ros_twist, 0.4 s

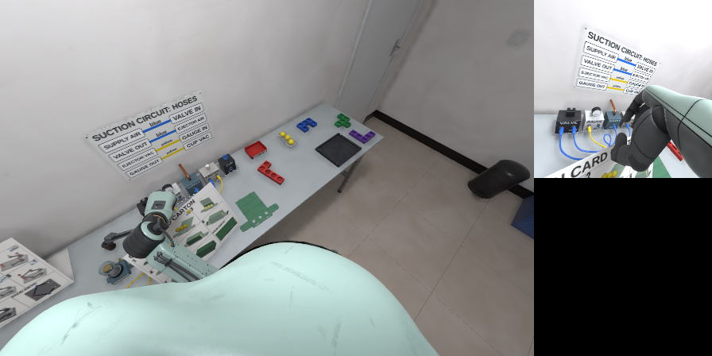R 260 502 334, 11 32 -94, 89 39 24, 14, tips 22 33 129, 23 80 131, 8 53 89, -13 49 80. Base. Head 20 55. Camera 95 25 993, 54 20 -81, 35 -94 0

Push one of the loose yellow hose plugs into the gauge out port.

twist: {linear: {x: -0.003, y: 0.000, z: 0.001}, angular: {x: 0.00, y: 0.00, z: 0.00}}
gripper: {position: 0.013}
thumb: {thumb_x: 0.000, thumb_y: 0.000, thumb_z: 0.000}
index: {index_x: 0.000, index_y: 0.000, index_z: 0.000}
middle: {middle_x: 0.000, middle_y: 0.000, middle_z: 0.000}
ring: {ring_x: 0.000, ring_y: 0.000, ring_z: 0.000}
cmd_vel: {linear: {x: -0.120, y: 0.003}, angular: {z: -0.128}}
head: {pan: 0.00, tilt: 0.00}
